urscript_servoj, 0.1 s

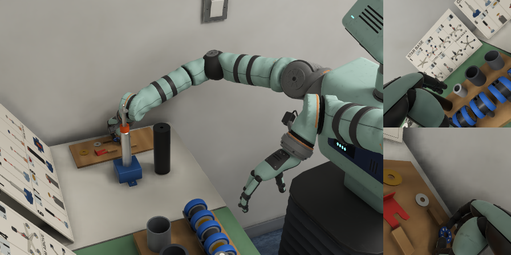R joints 35 79 -39 77 72 -89 122, 480 -627 6, 0 0 -100, 15 -99 0, 9, tips 15 23 90, 15 54 91, 5 37 58. L joints 132 49 -92 128 110 -92 136, 405 20 255, 0 0 -100, -100 0 0, 81, tips 13 10 103, 18 -89 104, 3 -89 105. Torso joints 206. Base. Camera 877 517 873, -42 -71 -56, -87 50 3
servoj([0.6176, 1.3760, -0.6734, 1.3388, 1.2522, -1.5469, 2.1275]) # right
rq_move(225) # right
set_thumb([0.015, 0.023, 0.090]) # right
set_index([0.015, 0.054, 0.091]) # right
set_middle([0.005, 0.037, 0.058]) # right
servoj([2.3109, 0.8636, -1.6043, 2.2297, 1.9118, -1.6129, 2.3751]) # left
rq_move(0) # left
set_thumb([0.013, 0.010, 0.103]) # left
set_index([0.018, -0.089, 0.104]) # left
set_middle([0.003, -0.089, 0.105]) # left
set_torso([0.206])
set_base([0.000, 0.000, 0.0000])

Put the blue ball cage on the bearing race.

servoj([0.6188, 1.3798, -0.6717, 1.3409, 1.2573, -1.5504, 2.1265]) # right
rq_move(255) # right
set_thumb([0.015, 0.029, 0.088]) # right
set_index([0.016, 0.047, 0.089]) # right
set_middle([0.005, 0.037, 0.057]) # right
